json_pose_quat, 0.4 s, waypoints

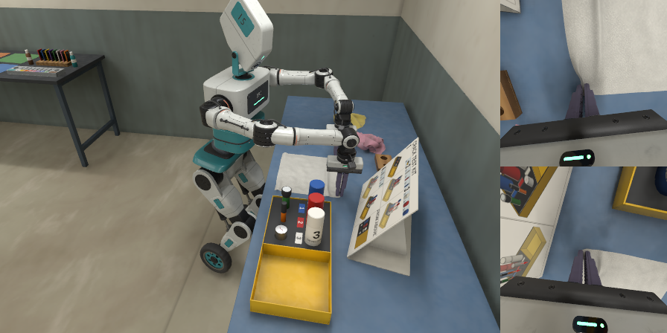R 611 -189 15, -1 3 -100, -94 -34 0, 5. L 530 50 14, 1 -3 -100, -94 -34 0, 6. Base. Camera 813 -1298 888, -40 72 -57, 88 48 -1
{"right": {"position": [0.611, -0.189, 0.015], "rotation": [0.010, -0.817, 0.576, 0.011], "gripper": 0.005}, "left": {"position": [0.530, 0.050, 0.014], "rotation": [0.010, 0.819, -0.574, 0.014], "gripper": 0.006}, "base": [0.000, 0.000, 0.000]}

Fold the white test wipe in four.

{"right": {"position": [0.611, -0.190, 0.011], "rotation": [0.010, -0.817, 0.577, 0.014]}, "left": {"position": [0.530, 0.050, 0.011], "rotation": [0.010, 0.818, -0.575, 0.014], "gripper": 0.001}}
